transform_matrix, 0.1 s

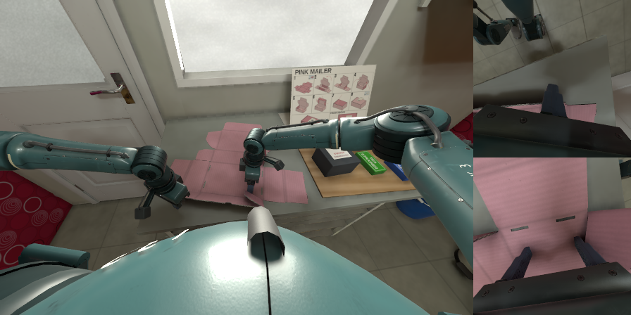R 448 0 15, 0 1 -100, -100 -2 0, 84. L 299 228 59, 0 0 -100, 32 95 0, 0. Base. Head 7 49. Camera 104 10 536, 66 9 -75, 13 -99 0
right matrix: 0.019 -1.000 0.001 0.448 -1.000 -0.019 0.011 0.000 -0.011 -0.001 -1.000 0.015; gripper: 0.084
left matrix: -0.946 0.325 0.000 0.299 0.325 0.946 0.002 0.228 0.000 0.002 -1.000 0.059; gripper: 0.000
base: 0.000 0.000 0.000
head: 0.130 0.849

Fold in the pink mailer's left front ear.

right matrix: 0.017 -1.000 -0.001 0.447 -1.000 -0.017 0.005 -0.004 -0.005 0.001 -1.000 -0.002
left matrix: -0.981 0.194 -0.003 0.315 0.194 0.981 0.000 0.229 0.003 0.000 -1.000 0.030
head: 0.132 0.849
